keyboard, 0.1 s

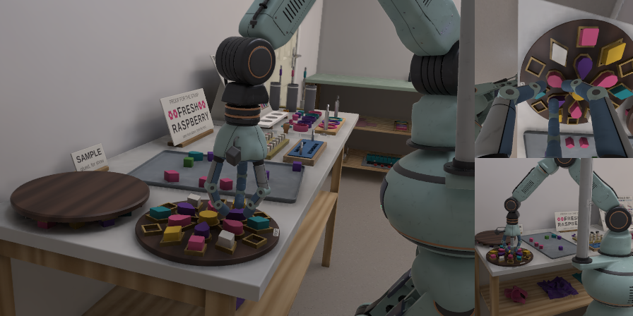R 16 299 747, 0 100 0, -79 0 61, 30, tips 0 -23 147, 20 11 147, -20 12 147. Base. Camera 365, 1 27 96, 100 -5 0

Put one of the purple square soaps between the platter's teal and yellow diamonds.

> d6 r5 w15 z3 thumb 0 -1 0 index 1 1 0 middle -1 1 0
